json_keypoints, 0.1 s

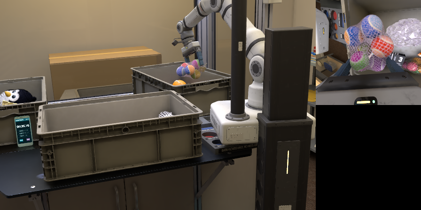R 579 222 250, -35 -21 -91, 78 48 -41, 97. Base. Camera -1403 472 626, 96 -2 -28, -3 -100 -5
{"arm": {"points": [621.6, 247.6, 359.7, 533.7, 194.4, 274.4, 624.6, 250.3, 226.2]}, "base": [0.0, 0.0, 0.000]}

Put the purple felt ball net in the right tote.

{"arm": {"points": [624.2, 234.8, 313.6, 541.1, 182.8, 225.9, 624.6, 234.8, 182.1]}, "base": [0.1, 0.0, 0.000]}
